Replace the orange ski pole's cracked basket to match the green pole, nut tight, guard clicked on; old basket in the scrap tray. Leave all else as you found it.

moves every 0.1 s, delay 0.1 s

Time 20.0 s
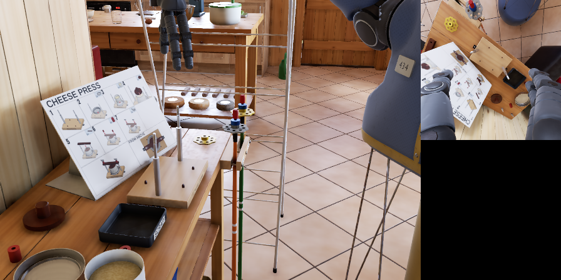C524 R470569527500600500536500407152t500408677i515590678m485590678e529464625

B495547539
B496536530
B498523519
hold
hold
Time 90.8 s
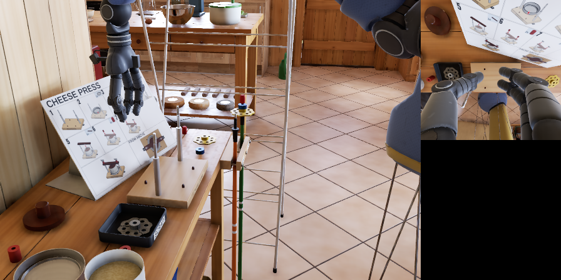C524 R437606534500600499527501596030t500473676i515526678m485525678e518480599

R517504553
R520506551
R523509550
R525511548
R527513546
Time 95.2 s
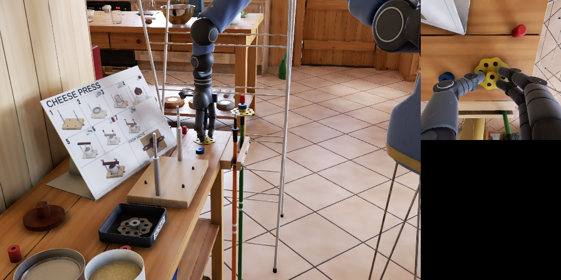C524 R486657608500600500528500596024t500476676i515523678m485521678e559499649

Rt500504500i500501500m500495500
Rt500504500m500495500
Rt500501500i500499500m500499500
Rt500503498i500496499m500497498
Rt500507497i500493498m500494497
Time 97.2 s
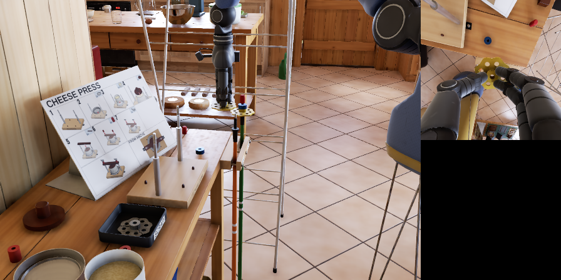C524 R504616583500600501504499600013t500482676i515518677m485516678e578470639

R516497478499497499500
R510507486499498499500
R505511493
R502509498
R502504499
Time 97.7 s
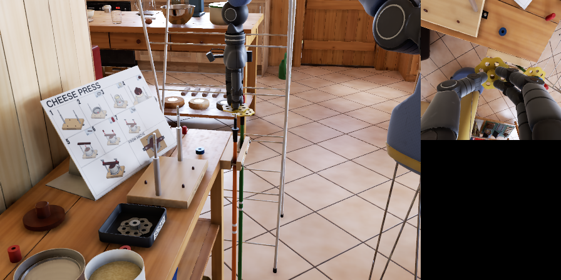C524 R512615573501600500498500600013t500482676i515518677m485516678e576470638

R502500499
hold
hold
R501500500
R502502500
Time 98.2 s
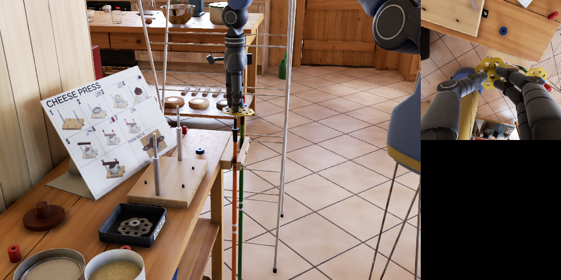C524 R512617573501600500498500600013t500482676i515518677m485516678e575471639

R502503500
R502504499
R501504499
R501506499
R501511500501500501500
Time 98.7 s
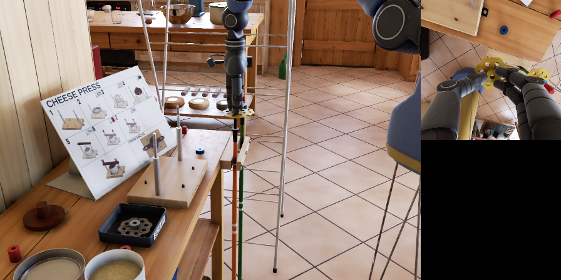C524 R512619573501600500498500600013t500482676i515518677m485516678e574472639

R501516500
R502520499e487513504
R502521499e487514504
R502518499
R502513499t500506498i500497499m500494498
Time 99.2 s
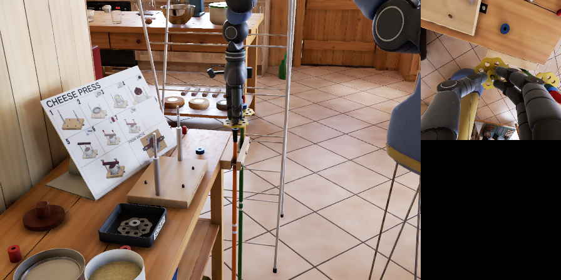C524 R512628573501600500498500600013t500482676i515518677m485516678e568477640

Rt500502500i500499500m500498500
R501500499t500499500i500501500m500501500
Rt500498500i500502500m500502500
Rt500497500i500503500m500503500
Rt500495500i500504500m500504500
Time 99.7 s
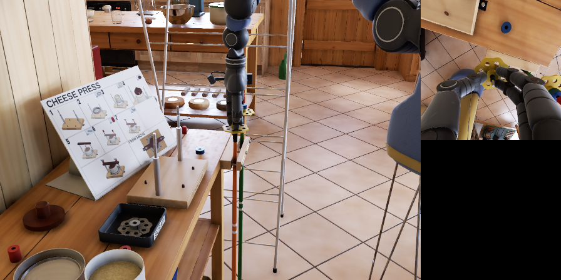C524 R512632573501600500498500600016t500480676i515519677m485518678e566480641

R501499500t500491500i500509500m500510500
Rt500490500i500507501m500511500
Rt500491501i500504501m500511500
hold
Rt500498500m500502500
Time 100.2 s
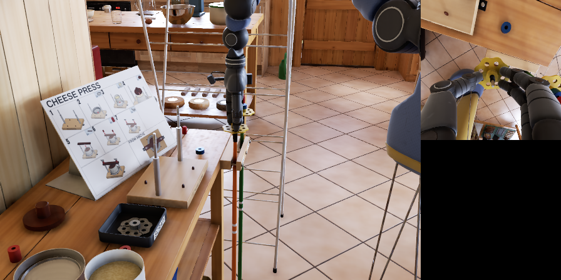C524 R512632573501600500498500600035t500470676i515527678m485528678e566480641

Rt500505499i500498499m500495499
Rt500509498i500495499m500491499
Rt500510497i500494498m500490498
Rt500508498i500495499
R501497499t500495502i500504501m500503501
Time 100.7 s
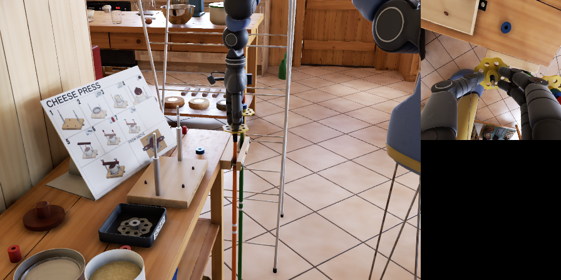C524 R512632573501600500498500600025t500476675i515523677m485524677e566480641

R501491499
R501483499t500491502i500508501m500508501
R502473499i500505501m500505501
R500468500
R492476503
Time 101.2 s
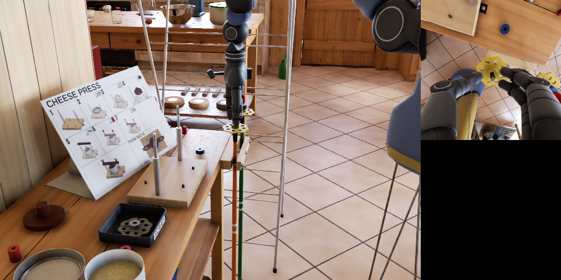C524 R512626573500600500498500600036t500470676i515529678m485528678e569476640

R480490506
R467508510
R459522512
R457532513e463529502
R459536512e463532502
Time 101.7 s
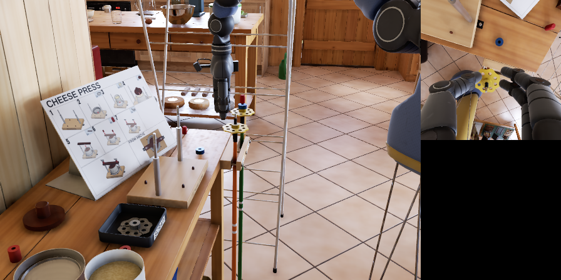C524 R499624577501600500498500600038t500469676i515530678m485529678e565477639

R467539510500500501500e467535504
R475541508
R487536505
R495529501
R500519499
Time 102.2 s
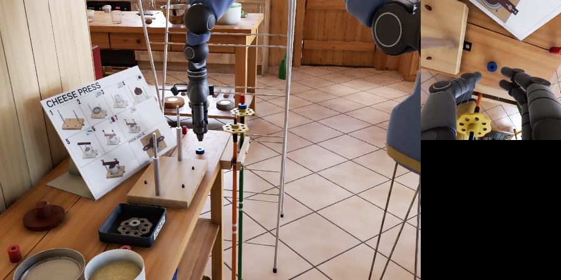C524 R483645582502600500498500600038t500469676i515530678m485529678e549494640

R502513499
hold
R501501500
hold
hold
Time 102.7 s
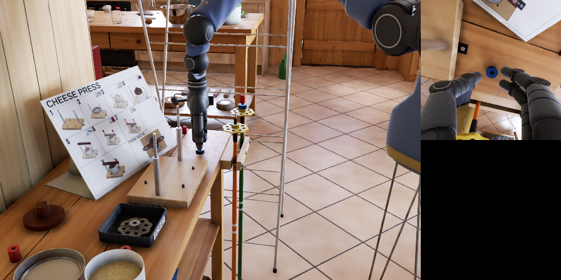C524 R483651582501600500498500600038t500469676i515530678m485529678e546499641

R502507500
R502515501
R502517501
R501512500
R501506499
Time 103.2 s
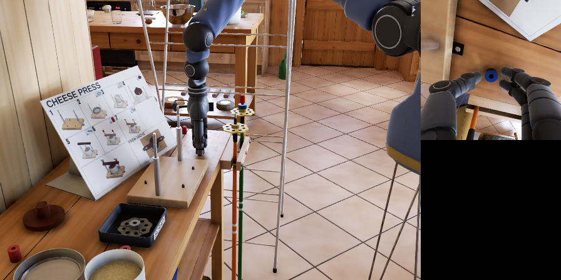C524 R483657582501600500498500600038t500469676i515530678m485529678e545503642

hold
hold
R501500500
Rt500503501i500496500m500495500
R501499499t500504500i500495500
Rm500495500
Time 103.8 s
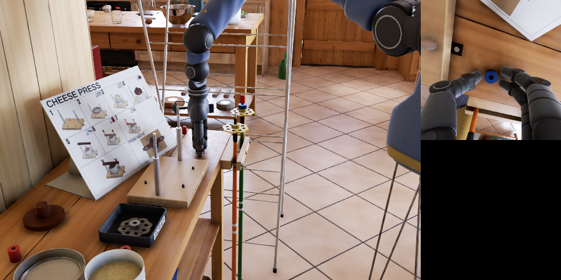C524 R483658582500600500498500600036t500470677i515529678m485528678e544504642

Rt500505500i500495500m500495500
Rt500505500i500495500m500495500
Rt500505500m500495500
Rt500505500i500495500m500495500
Rt500505500i500495500m500495500
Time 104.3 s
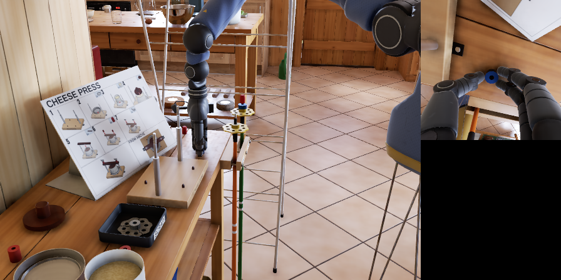C524 R483658582501600500498500600023t500476677i515522678m485521678e544504642

Rt500501500i500495500m500499500
Rt500503499i500499499m500498499
Rt500508497i500496498m500494498
Rt500513495i500493497m500491496
R502498501501499500500t500514495i500491497m500490496
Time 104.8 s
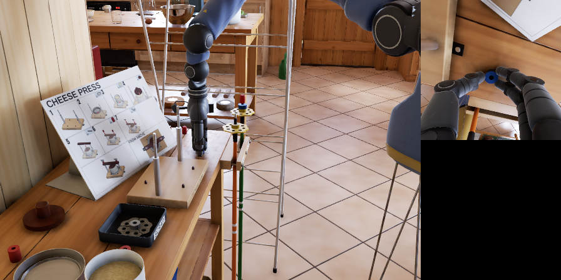C524 R483658582501600500498500600019t500477677i515519678m485519678e544504642

R502492500500497500500m500490496
R502484500500494500500t500510497i500494498m500491497
R502474499500490500500t500508498i500495499m500493498
R504467498500486500500
R510458496500484500500t500508497
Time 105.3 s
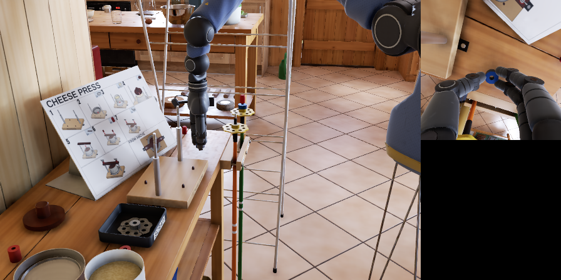C524 R483651582501600500487500599018t500478676i515519678m485519678e546499641

R517452495500484500500i500495498
R526450492500484500500i500494498m500492497
R533453490500484499500t500510497i500493498m500490497
R537457488500484499500t500511496i500492497m500490496
R539460487500484499500t500512496m500489496e535466493
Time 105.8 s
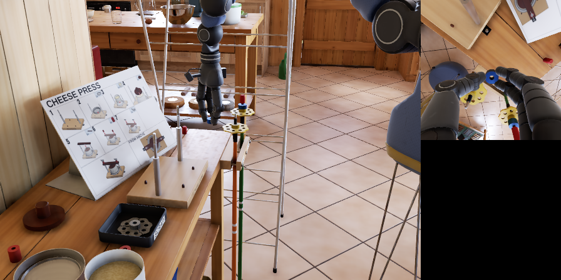C524 R495627579500600500459500591018t500478676i515518678m485519678e560478637

R537467488500485499500e532472494
R533474490500487499500e528479496
R525487492500490499500
R517498494499494499500
R509506496499497499500t500510497i500494498m500491497
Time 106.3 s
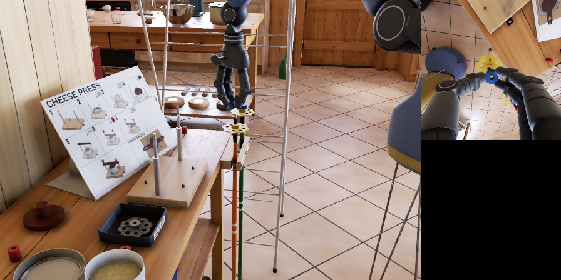C524 R511615574500600501439499579017t500479676i515518678m485518678e576465634

R504508499t500508497i500495498m500493497
hold
R501500499
Rm500492498
hold
